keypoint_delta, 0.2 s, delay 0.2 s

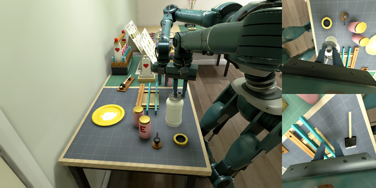R 102 469 822, 0 100 0, 88 0 -48, 28. L 139 366 560, 0 100 0, -93 0 36, 23. Base. Camera 1316, -3 54 84, 100 5 0

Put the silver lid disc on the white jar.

R500500500500500500500500500 L491500538522500492479500508 B500500500
